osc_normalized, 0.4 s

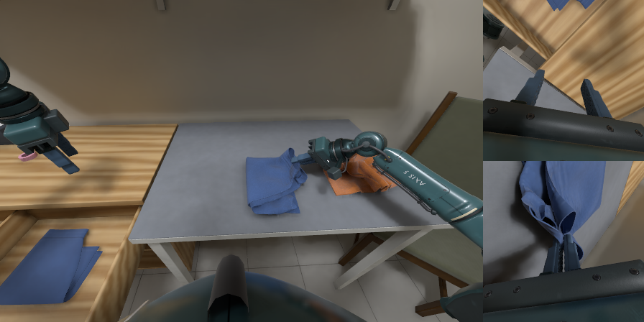R 536 -213 226, 44 63 -64, 0 71 70, 5. L 443 390 341, 10 0 -99, 84 54 9, 60. Base. Head -3 41. Camera 113 -4 608, 75 -4 -66, -5 -100 0

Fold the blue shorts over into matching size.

[0.002, -0.014, -0.109, 0.007, 0.006, 0.001, 1.00, 0.000, 0.000, 0.000, 0.000, 0.000, 0.000, -0.09, 0.000, 0.000, 0.000, 0.000, 0.000]
